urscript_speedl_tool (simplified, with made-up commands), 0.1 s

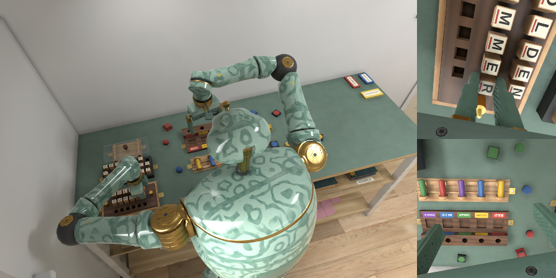R -64 820 742, 0 100 0, -89 0 -46, 110. L -359 1089 599, 0 100 0, -24 0 97, 18. Base. Camera 1140, -5 77 63, 100 6 0

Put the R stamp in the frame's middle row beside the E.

right: speedl(in_tool([0.000, 0.000, 0.000, 0.00, 0.00, 0.00]), a=5)
right: rq_move(0)
left: speedl(in_tool([0.000, 0.001, 0.006, 0.00, 0.00, 0.00]), a=5)
left: rq_move(227)
set_base([0.000, 0.000, 0.00])
